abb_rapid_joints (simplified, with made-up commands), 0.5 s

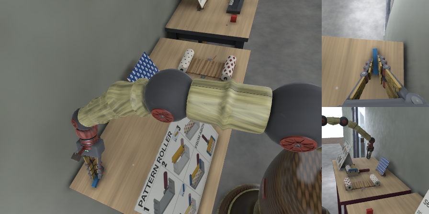R joints 3 82 0 48 32 56 66, 826 74 27, 0 44 -90, 100 2 1, 16. Torso joints 405. Base. Camera 394 214 839, 26 -52 -81, -95 -27 -13
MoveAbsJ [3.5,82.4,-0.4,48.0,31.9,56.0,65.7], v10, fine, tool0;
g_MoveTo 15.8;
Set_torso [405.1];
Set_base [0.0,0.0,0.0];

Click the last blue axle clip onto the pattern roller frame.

MoveAbsJ [4.4,79.7,0.0,50.2,31.6,56.7,65.2], v50, fine, tool0;
g_MoveTo 7.1;
